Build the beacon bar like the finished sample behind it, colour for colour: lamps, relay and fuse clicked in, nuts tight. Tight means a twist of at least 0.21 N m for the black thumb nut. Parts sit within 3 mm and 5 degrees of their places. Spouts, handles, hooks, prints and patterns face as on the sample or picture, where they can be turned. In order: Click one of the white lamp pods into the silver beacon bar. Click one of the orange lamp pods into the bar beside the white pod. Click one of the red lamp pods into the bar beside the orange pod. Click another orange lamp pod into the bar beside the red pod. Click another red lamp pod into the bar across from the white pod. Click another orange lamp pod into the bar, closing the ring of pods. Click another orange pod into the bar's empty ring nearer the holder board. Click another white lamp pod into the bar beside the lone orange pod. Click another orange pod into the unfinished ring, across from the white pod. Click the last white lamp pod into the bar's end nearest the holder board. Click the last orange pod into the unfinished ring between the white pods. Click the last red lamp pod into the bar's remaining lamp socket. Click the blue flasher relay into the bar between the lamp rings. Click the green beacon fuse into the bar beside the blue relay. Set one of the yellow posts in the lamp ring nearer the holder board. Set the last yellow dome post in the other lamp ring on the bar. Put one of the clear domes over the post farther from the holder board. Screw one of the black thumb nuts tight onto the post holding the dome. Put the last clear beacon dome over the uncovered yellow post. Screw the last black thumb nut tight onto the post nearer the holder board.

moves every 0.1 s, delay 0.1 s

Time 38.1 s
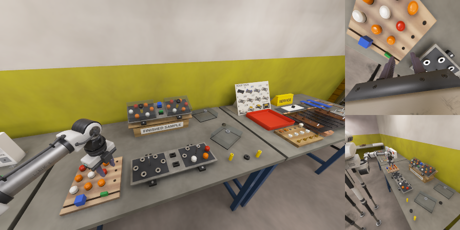C532 R431624328501600500538500593042e410572240

R482519494
R493512498e500503496
hold
R500500500
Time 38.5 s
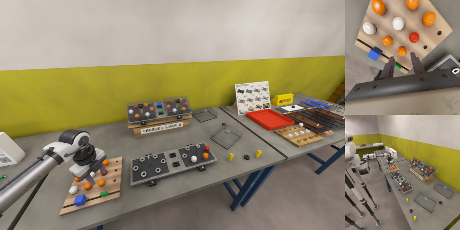C532 R421632325500600500539500592042e410577235

hold
hold
R500508500
R500517500
R500522500
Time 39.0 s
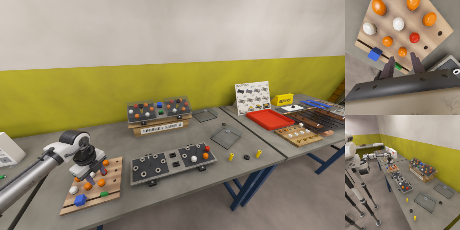C532 R421632325500600500539500592042e410577235

R500521500
R500518500
R500513500
R500507500
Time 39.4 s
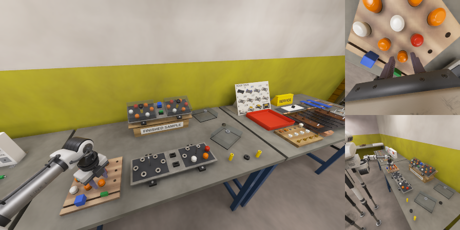C532 R421641325500600500539500592042e409582235

hold
hold
R500500500500501500477
hold
